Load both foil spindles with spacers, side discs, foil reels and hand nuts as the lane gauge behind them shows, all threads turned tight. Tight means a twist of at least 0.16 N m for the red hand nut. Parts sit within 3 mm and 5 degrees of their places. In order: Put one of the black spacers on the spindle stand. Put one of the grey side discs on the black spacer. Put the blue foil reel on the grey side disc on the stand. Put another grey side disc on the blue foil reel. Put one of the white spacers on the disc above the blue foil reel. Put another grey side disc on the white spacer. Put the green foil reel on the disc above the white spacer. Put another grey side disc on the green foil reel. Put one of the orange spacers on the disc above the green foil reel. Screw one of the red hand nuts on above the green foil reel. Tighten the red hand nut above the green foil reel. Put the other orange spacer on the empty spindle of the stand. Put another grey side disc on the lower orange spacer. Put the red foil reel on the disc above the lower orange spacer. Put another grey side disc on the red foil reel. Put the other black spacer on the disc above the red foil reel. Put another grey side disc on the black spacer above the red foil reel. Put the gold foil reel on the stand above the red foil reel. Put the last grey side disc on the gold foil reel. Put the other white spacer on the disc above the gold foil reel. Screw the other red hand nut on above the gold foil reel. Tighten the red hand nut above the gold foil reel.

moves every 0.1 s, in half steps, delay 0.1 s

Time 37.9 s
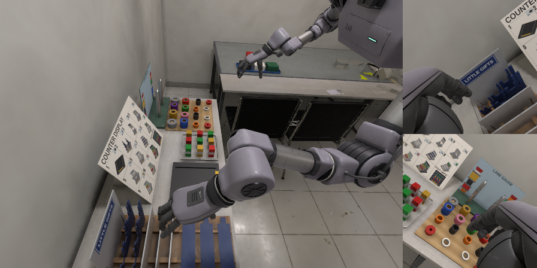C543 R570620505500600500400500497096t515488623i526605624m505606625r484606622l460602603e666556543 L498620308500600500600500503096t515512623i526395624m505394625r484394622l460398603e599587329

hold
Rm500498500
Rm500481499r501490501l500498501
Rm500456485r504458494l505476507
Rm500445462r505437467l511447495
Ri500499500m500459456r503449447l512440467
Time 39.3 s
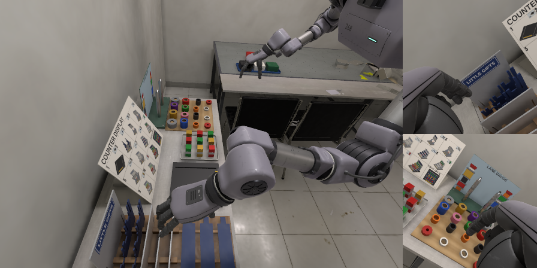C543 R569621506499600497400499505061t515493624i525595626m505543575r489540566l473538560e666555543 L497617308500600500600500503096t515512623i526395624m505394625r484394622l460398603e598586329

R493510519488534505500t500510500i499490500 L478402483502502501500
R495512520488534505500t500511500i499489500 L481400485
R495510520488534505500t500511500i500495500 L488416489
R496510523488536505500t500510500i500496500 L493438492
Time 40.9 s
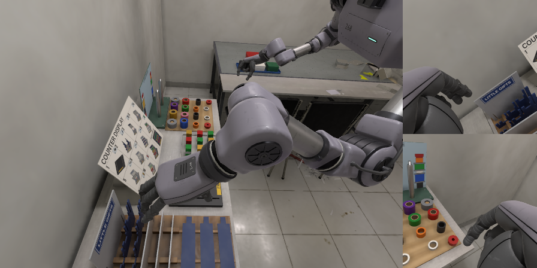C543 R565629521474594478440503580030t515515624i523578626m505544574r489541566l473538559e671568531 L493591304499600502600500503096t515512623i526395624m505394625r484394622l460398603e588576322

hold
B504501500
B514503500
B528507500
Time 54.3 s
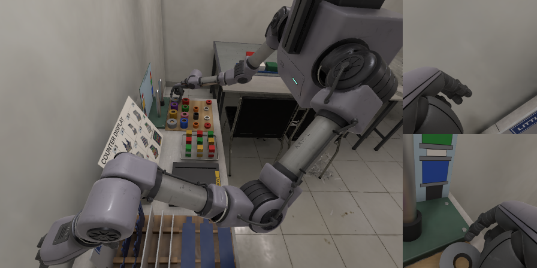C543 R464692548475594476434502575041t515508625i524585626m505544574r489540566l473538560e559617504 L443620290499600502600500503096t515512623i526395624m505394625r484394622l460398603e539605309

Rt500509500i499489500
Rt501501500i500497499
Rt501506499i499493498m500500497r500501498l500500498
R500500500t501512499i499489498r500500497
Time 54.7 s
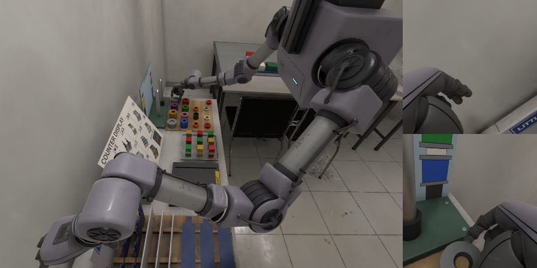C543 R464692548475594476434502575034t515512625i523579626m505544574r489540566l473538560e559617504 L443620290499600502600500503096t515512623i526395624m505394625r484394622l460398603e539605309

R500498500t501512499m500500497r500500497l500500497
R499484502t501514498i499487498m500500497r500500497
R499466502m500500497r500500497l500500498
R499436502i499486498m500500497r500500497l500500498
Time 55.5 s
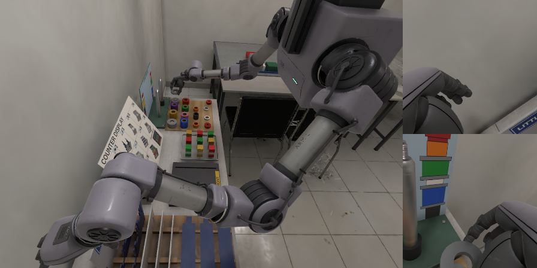C543 R464674548475594476435502576033t514513624i523578626m505544567r488541558l473538554e568614512 L444620290500600502600500503096t515512623i526395624m505394625r484394622l460398603e539605309

R480396491i499487498m500500497r500501498l500501498
R464400482
R449412473
R432442463m500501499r500501499l500501499
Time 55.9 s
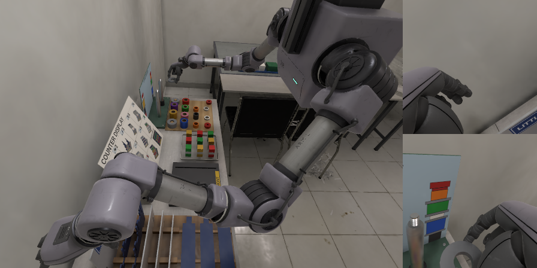C543 R459653546475594476435502576033t515513624i523578626m505544563r488542556l473539552e568607520 L444620290500600502600500503096t515512623i526395624m505394625r484394622l460398603e539605309

R422472459
R432494463
R455502474
R481504489
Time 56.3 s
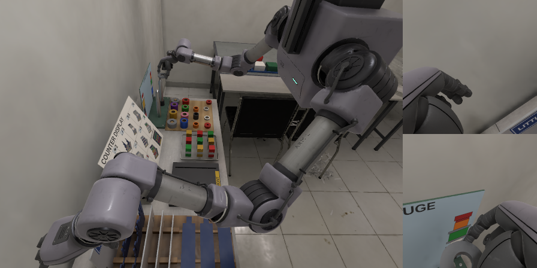C543 R445645538475594475434502575033t515513624i523578626m505545562r488543555l472540551e553610510 L443620289499600502600501503096t515512623i526395624m505394625r484394622l460398603e539605309

hold
hold
hold
R500514500
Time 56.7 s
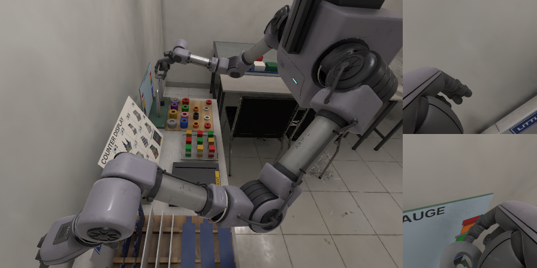C543 R442645536476594476434502575033t515513624i523578626m505545562r488543555l472540551e549611507 L444620290499600502600500503096t515512623i526395624m505394625r484394622l460398603e539605309

R500530500
R501548498
R501562498
R501578498
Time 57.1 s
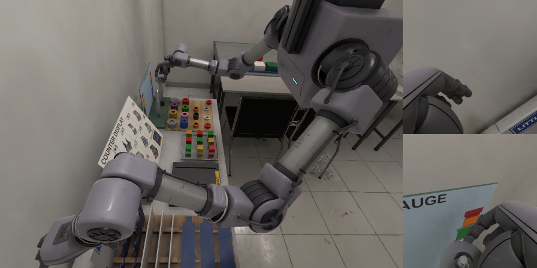C543 R443652536476594476434502575033t515513624i523578626m505545562r488543555l472540551e549612506 L443620290499600502600500503096t515512623i526395624m505394625r484394622l460398603e539605309

R500590500
R500596500
R500600500
R500592500
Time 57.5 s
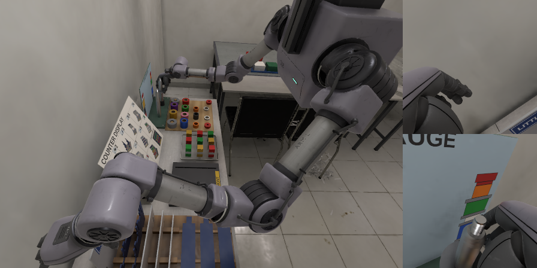C543 R443671536476594475434503575033t515513624i523578626m505545562r488543555l472540551e547615500 L443620290499600502600500503096t515512623i526395624m505394625r484394622l460398603e539605309

R500580500
R500552500
R500532500
R499514502
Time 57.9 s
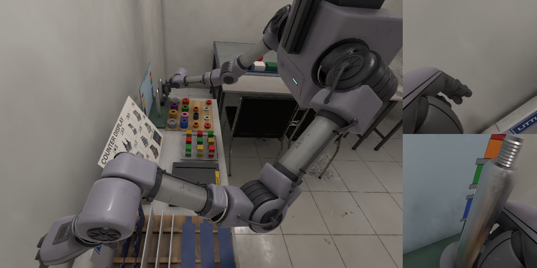C543 R443686536476594475434502575033t515513624i523578626m505545562r488543555l472540551e540614494 L443620290499600502600500503096t515512623i526395624m505394625r484394622l460398603e539605309

hold
hold
R503500502t501510499i499490499
R505498503t500503500i500497500
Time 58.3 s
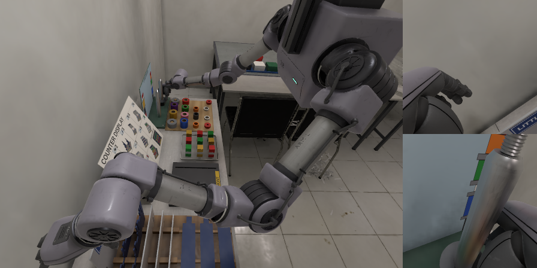C543 R442687536475594476434502575034t515512624i523578626m505545562r488543555l472540551e538613493 L443620290499600502600500503096t515512623i526395624m505394625r484394622l460398603e539605309

R512492512t500499500i500501500
R521482519
R543472513t500499500
R565468492t500499500i500501500m500500501r500500501
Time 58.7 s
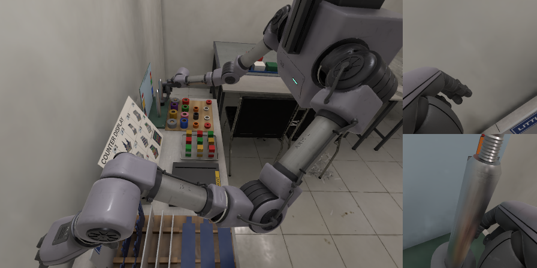C543 R446684539475594476434502576036t515511624i523579626m505545562r488543555l472540551e542614496 L443620290499600502600500503096t515512623i526395624m505394625r484394622l460398603e539605309

R570480451t500496500i501505500m500499505r500498505l500499504
R562494421t500496500i501507500m500498507r500499505l501498505
R556502403m500498507r500499505l501498506
R556504403m500500506r500499505l500499504
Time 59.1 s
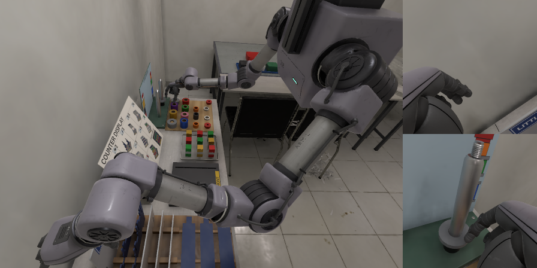C543 R459681528475594476435502576041t515508625i524585626m505543568r488542560l473538555e563621498 L443620290500600502600500503096t515512623i526395624m505394625r484394622l460398603e539605309

R558504404m500501505r500499505l500500503
R557502406498500499500r500499504
R556502403
R555504405
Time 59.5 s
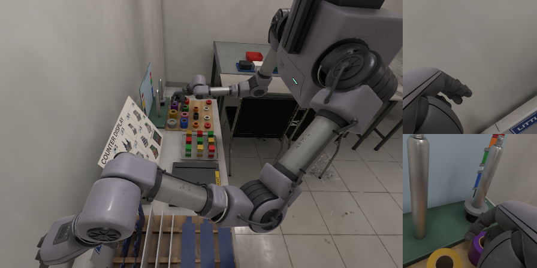C543 R471681508476594476435502576043t515507624i524586626m505543574r489540566l473538559e579627489 L443620290500600502600500503096t515512623i526395624m505394625r484394622l460398603e539605309

R556506408
R552508415
R538516439
R519522467
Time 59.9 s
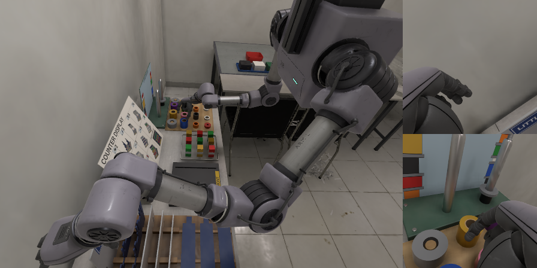C543 R482683489476594476435502576043t515507624i524586626m505544574r489540566l473538559e591630474 L444620290500600502600500503096t515512623i526395624m505394625r484394622l460398603e539605309

R507518488
hold
hold
hold
R496516502i500498500
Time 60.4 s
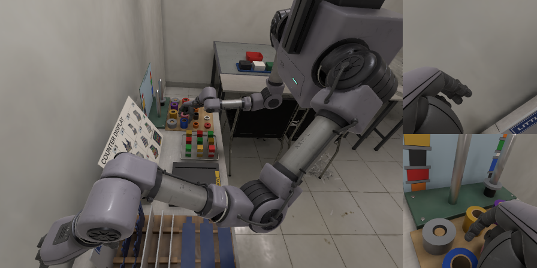C543 R484685486476594476435503576043t515507624i524586626m505544574r489540566l473538559e593630470 L443620290499600502600500503096t515512623i526395624m505394625r484394622l460398603e539605309

R496530502t500504500i500495500
R499524502t500507500i499491500
R500510500t500510500i499490500
Rt500509500i499489500
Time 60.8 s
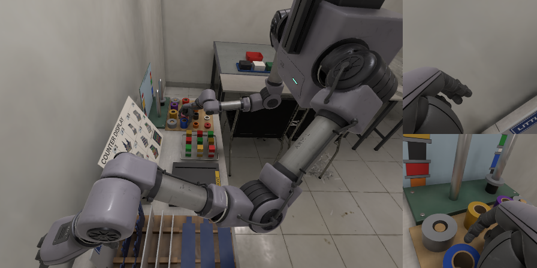C543 R484689487476594476434503576037t515510624i524581626m505544574r489540566l473538559e592631470 L443620290499600502600500503096t515512623i526395624m505394625r484394622l460398603e539605309

R500500500t500508500i499489500
Rt500498500i500498500
Rt501503499i500495498m500500498r500500498l500500499
Rt501509499i499491498m500500497r500500497l500500497
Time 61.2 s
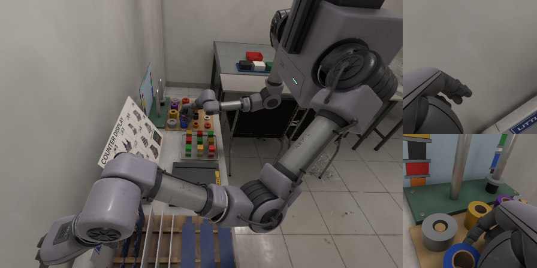C543 R484690487476594476435503576029t514514625i523574626m505544574r489540566l473538559e592631470 L443620290499600502600500503096t515512623i526395624m505394625r484394622l460398603e539605309

R500498500t501510499m500500497
R500484500t501513498i499489498m500500497r500500497
R498466503t502513498i499488497m500500497r500500497l500500498
R486438515i499487497m500500497l500500498
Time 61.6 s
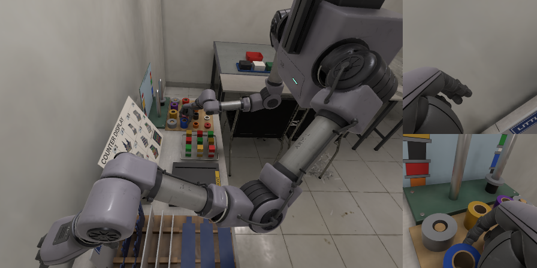C543 R484689487476594476435503576028t514515624i523573626m505544571r489540563l473538556e592630470 L443620290499600502600500503096t515512623i526395624m505394625r484394622l460398603e539605309

R473418531m500500497r500500497l500500498
R459410546t502512499m500500497l500501498
R453416556
R447422564m500500497r500501498l500501498
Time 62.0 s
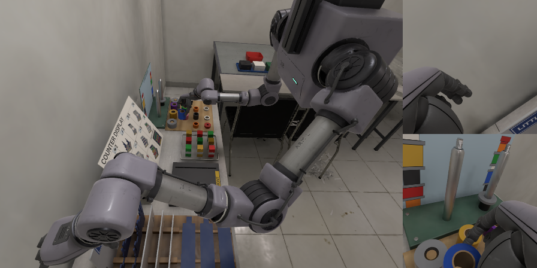C543 R479674492476594476435503576028t514515624i523572625m505544567r489540559l473538554e589630477 L443620290499600502600500503096t515512623i526395624m505394625r484394622l460398603e539605309

R445426567
R444426569
R446428566m500501498r500501499l500501499
R444430565
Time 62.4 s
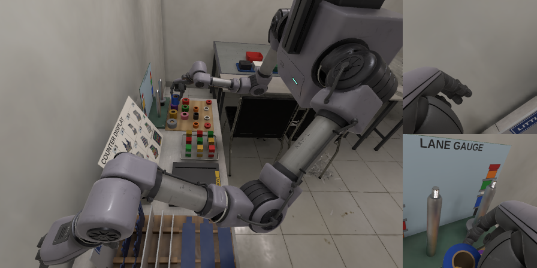C543 R468658506476594476435503576028t514515624i523572625m505544564r488541557l473539552e577625494 L443620290499600502600500503096t515512623i526395624m505394625r484394622l460398603e539605309

R444430565
R443430571
R443436571
R440452571
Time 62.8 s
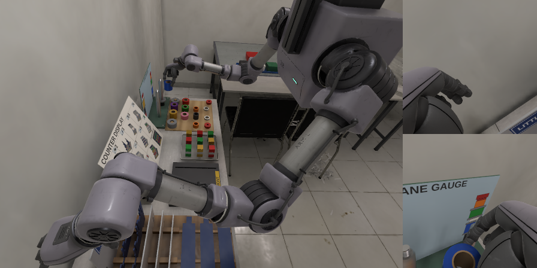C543 R456643520476594475435503576029t514515624i523572625m505545562r488542557l472540551e564617506 L443620290499600502600500503096t515512623i526395624m505394625r484394622l460398603e539605309

R441470570
R452486558
R469498537
R485506517
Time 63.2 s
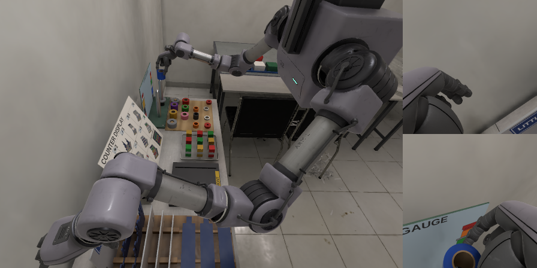C543 R444636534476594475434503575029t514515624i523572625m505545562r488542557l472540551e551610510 L443620290499600502600501503096t515512623i526395624m505394625r484394622l460398603e539605309

hold
R500500500
hold
Rt503513499r500501499
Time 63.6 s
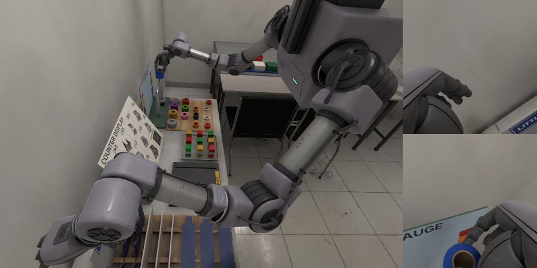C543 R442637536476594476434503576029t514515624i523572625m505545562r488542557l472540551e549609510 L443620290499600502600500503096t515512623i526395624m505394625r484394622l460398603e539605309

hold
R500506500
R500520500
R500536500
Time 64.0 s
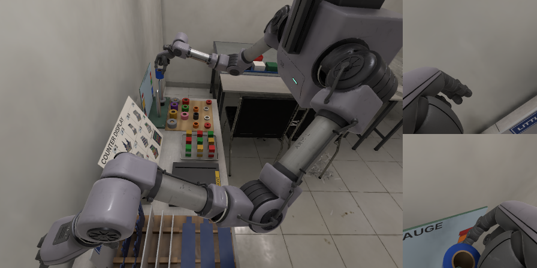C543 R442637536476594476435503576029t515515625i523572625m505545562r488543556l472540551e549609510 L443620290499600502600500503096t515512623i526395624m505394625r484394622l460398603e539605309

R500550500
R498566499
R498578499
R500590500
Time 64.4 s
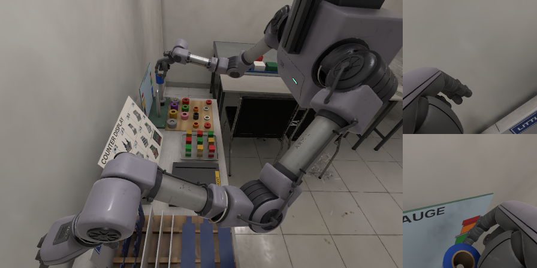C543 R442647536476594476434503576029t515515625i523572625m505545562r488543556l472540551e549611506 L444620290499600502600500503096t515512623i526395624m505394625r484394622l460398603e539605309

R500596500
R500592500
R500582500
R499560502
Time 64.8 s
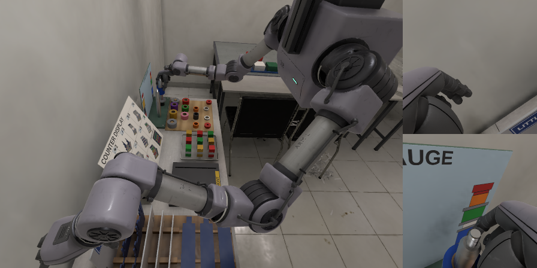C543 R442667536476594475434503575029t515515625i523572625m505545562r488543556l472540551e547614500 L444620290499600502600500503096t515512623i526395624m505394625r484394622l460398603e539605309

R499538502
R500520500
hold
hold
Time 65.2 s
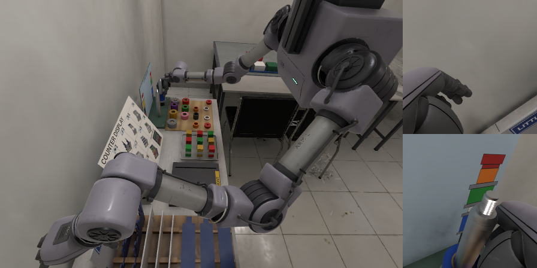C543 R442676536476594476434503575029t515515625i523572625m505545562r488543556l472540551e544614497 L444620290499600502600500503096t515512623i526395624m505394625r484394622l460398603e539605309

hold
R501500503t500506499i499494499
R504498505t499500500i500499500
R514496513t500499500i500501500
R528498523
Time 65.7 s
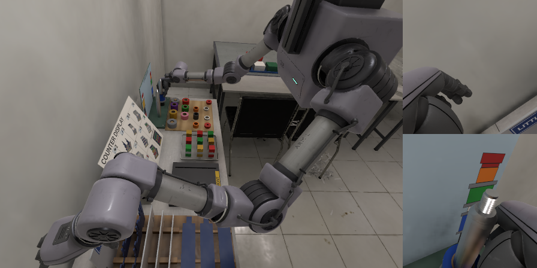C543 R442676537476594476435503576030t515513625i523573626m505545562r488543556l472540551e544614497 L443620290499600502600500503096t515512623i526395624m505394625r484394622l460398603e539605309

R553514536t500499500i500501500
R573534538t500498500i500504500m500499502r500499502l500499502
R583552537t500496500i501508500m500499506r500499505l500499504
R577556531t500493500i501510500m500500507r500499505l500499504
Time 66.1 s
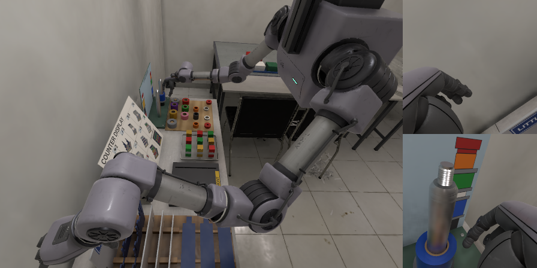C543 R452679543476594476435503576032t515512625i523575626m505544563r488543556l472540552e553616503 L443620290499600502600500503096t515512623i526395624m505394625r484394622l460398603e539605309

R553550520t500491500i501511500m500500506r500499505l500499505
R526538511m500500506r500499505l500499504
R507522504t500497500r500499504l500499503
Rm500500503r500499503
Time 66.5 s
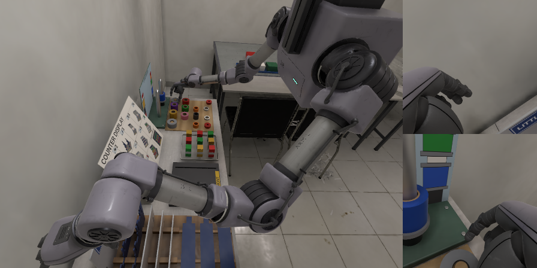C543 R464689548476594476435503576047t515504625i524587626m505544571r489541563l473538558e561617505 L444620290500600502600500503096t515512623i526395624m505394625r484394622l460398603e539605309

Rt500501500l500500501
hold
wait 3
R499500497
hold
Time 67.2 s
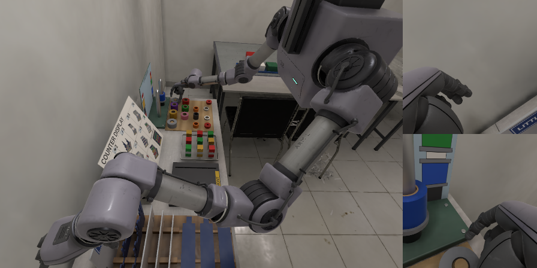C543 R464690548476594476435503576047t515503625i524588626m505544574r489540566l473538559e560617505 L443620290499600502600500503096t515512623i526395624m505394625r484394622l460398603e539605309

hold
hold
R499514502i500498500
R498528503t500503500i499495500
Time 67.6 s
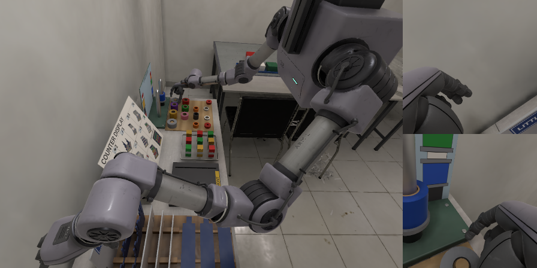C543 R464691548476594476435503576047t515503625i524588626m505544574r489540566l473538559e560617505 L443620290499600502600500503096t515512623i526395624m505394625r484394622l460398603e539605309

R496522502t500507500i499492500
Rt500510500i499490500
Rt500509500i499489500
R502500501t500508500i499493500
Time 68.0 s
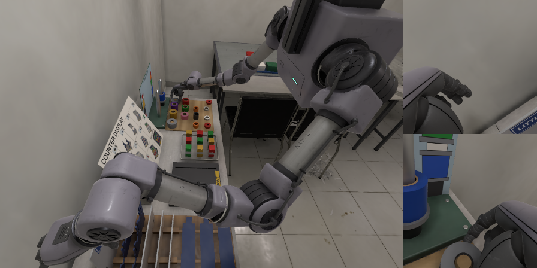C543 R464694548476594476435503576035t515511625i523579626m505544574r489540566l473538559e557617503 L443620290499600502600500503096t515512623i526395624m505394625r484394622l460398603e539605309

Rt501499500i500498500
Rt501505500i499493499m500500498r500500499l500500498
Rt501510499i499488498m500500497r500500497
R500498500t501512499m500500497l500500497
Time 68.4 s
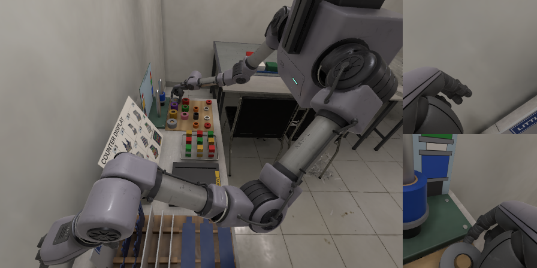C543 R464694548476594476435503576035t515510625i523577626m505544573r489540565l473538558e557617503 L443620290499600502600500503096t515512623i526395624m505394625r484394622l460398603e539605309

R500484500t501514498i499487497m500500497r500500497
R500464500t501514498i499486497m500500497r500500497l500500498
R500434500m500500497l500500498
R498410499t502514499i499487498m500500497r500500497l500500498
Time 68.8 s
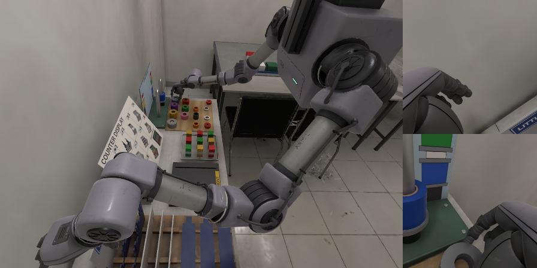C543 R464689548476594476435503576034t514511624i523576625m505544569r489540561l473538556e559617505 L443620290500600502600500503096t515512623i526395624m505394625r484394622l460398603e539605309

R494394499
R490390497t503514499m500500497r500501497l500501498
R486390492
R481392489m500500497r500501498l500501498
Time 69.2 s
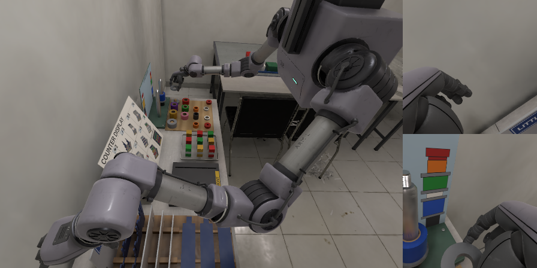C543 R463667547476594476435502576034t514511624i523576626m505544565r488541558l473538553e568612514 L443620290500600502600500503096t515512623i526395624m505394625r484394622l460398603e539605309

R467396481
R451410474
R431438464m500501499r500502499l500501499
R422470459
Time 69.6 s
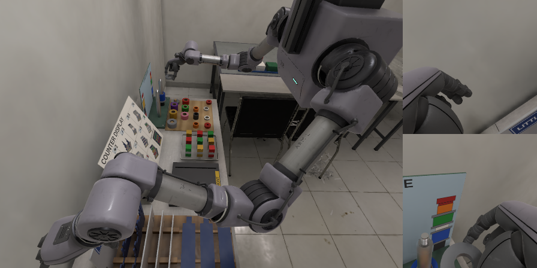C543 R455647543476594476435502576034t514511624i523576626m505544563r488541556l473539552e565608519 L444620290500600502600500503096t515512623i526395624m505394625r484394622l460398603e539605309

R434492462
R455500474
R479504488
hold
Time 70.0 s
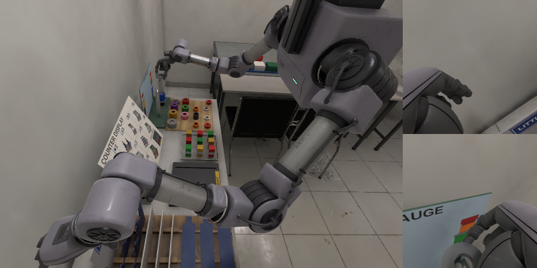C543 R442645536476594476435503576034t514511624i523576626m505545562r488543555l472540551e550611508 L443620290499600502600500503096t515512623i526395624m505394625r484394622l460398603e539605309

R500500500502500501500
hold
hold
R500514500
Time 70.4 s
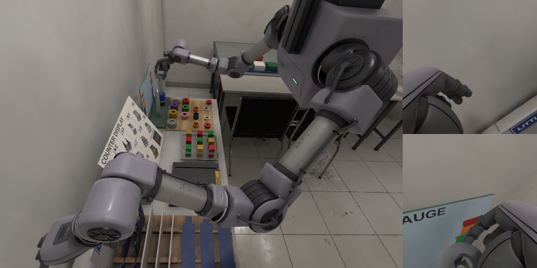C543 R442645536476594476434502576034t514511624i523576626m505545562r488543555l472540551e549611507 L444620290499600502600500503096t515512623i526395624m505394625r484394622l460398603e539605309

R500530500
R500546500
R498556499
R498572499
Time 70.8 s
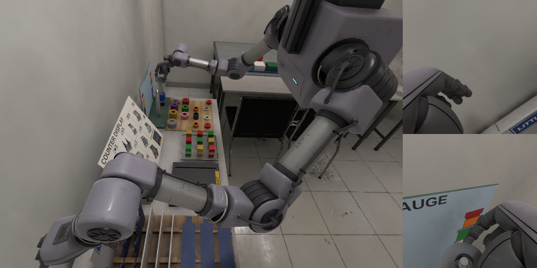C543 R442652536476594476434502575034t514511624i523576626m505545562r488543555l472540551e549612505 L443620290499600502600500503096t515512623i526395624m505394625r484394622l460398603e539605309

R500582500
R500580500
R500568500
R500548500
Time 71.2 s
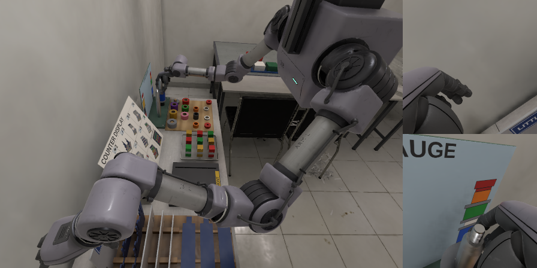C543 R442668536476594476434502575034t515511624i523576626m505545562r488543555l472540551e547614500 L444620290499600502600500503096t515512623i526395624m505394625r484394622l460398603e539605309

R500530500
R500512500
R500504500
hold
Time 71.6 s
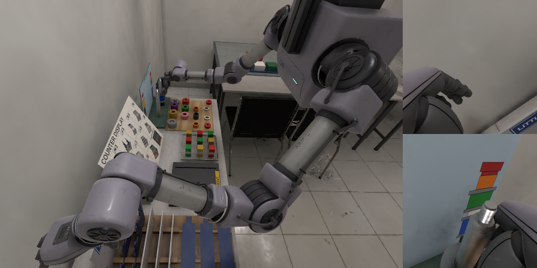C543 R442674536476594476434502575034t515511624i523576626m505545562r488543555l472540551e545615497 L443620290499600502600500503096t515512623i526395624m505394625r484394622l460398603e539605309

hold
R502500501t501510499i499490498
R504498505t501503500i500497500
R513496514t500499500i500501500
R528494523
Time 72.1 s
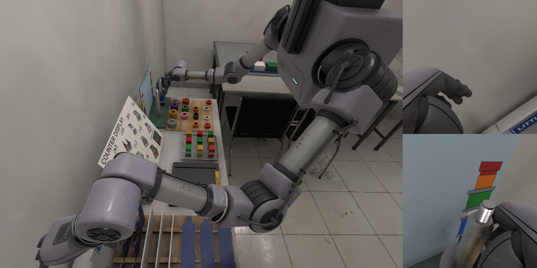C543 R442673536476594476434502576036t515510624i523577626m505545562r488543555l472540551e545615498 L443620289499600502600500503096t515512623i526395624m505394625r484394622l460398603e539605309

R559498523t499500500i500501500
R586506508t500499500i500502500m500500501r500499501l500500501
R601516482t500496500i501507500m500499505r500498505l500499504
R604522464t500496500i501508500m500499506r500497506l500499504
